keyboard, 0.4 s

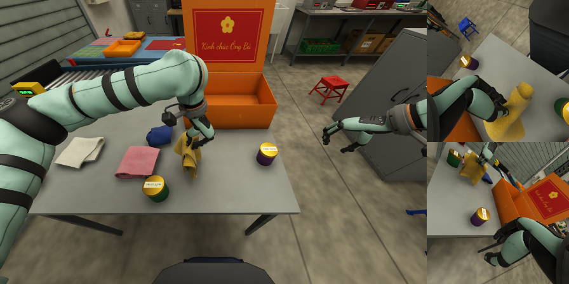R 343 315 249, 1 100 0, -71 1 71, 30, tips 13 18 104, 18 61 105, 4 61 105. L -58 330 262, -49 87 0, -87 -49 1, 2, tips 11 -25 105, 18 -40 105, 4 -40 106. Base. Head 0 36. Camera 475, 0 77 64, 100 0 0

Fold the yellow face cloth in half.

L> a3 f1 s1 j2 x2
